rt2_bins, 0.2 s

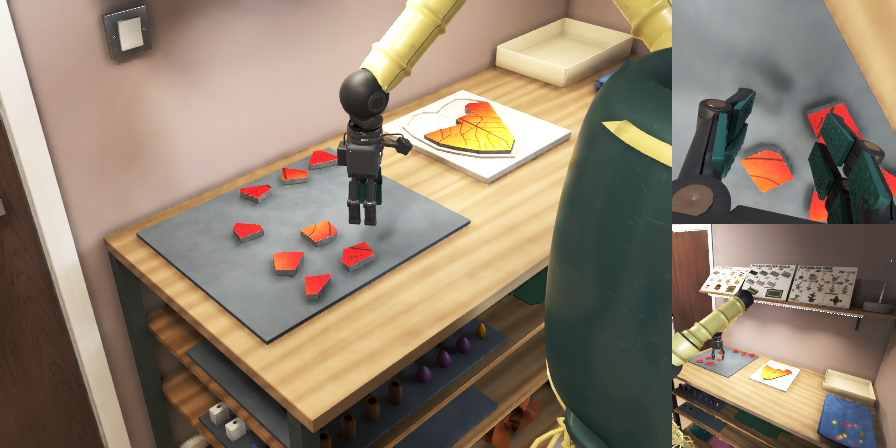R 613 2 88, 0 0 -100, -57 82 0, 62. Base. Camera -217 861 855, 60 -57 -56, -70 -71 -3

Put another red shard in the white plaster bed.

0 115 171 128 128 128 151 115 128 128 128
